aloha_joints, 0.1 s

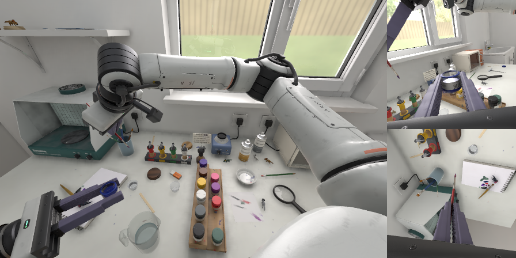R joints 105 30 -88 104 -112 77 -137, 579 -56 337, 65 15 -75, -48 84 -25, 5. L joints 34 41 -45 102 -45 48 -80, 430 -11 252, 0 -100 0, -100 0 0, 36. Torso joints 334. Base. Head -35 34. Camera 143 -50 582, 68 -47 -56, -57 -82 0
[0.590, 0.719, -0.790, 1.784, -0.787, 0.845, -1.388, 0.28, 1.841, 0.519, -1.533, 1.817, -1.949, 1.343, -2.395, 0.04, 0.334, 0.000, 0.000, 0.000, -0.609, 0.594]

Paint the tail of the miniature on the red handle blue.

[0.589, 0.718, -0.790, 1.783, -0.786, 0.846, -1.390, 0.00, 1.814, 0.373, -1.639, 1.605, -2.063, 1.401, -2.349, 0.00, 0.334, 0.000, 0.000, 0.000, -0.609, 0.594]
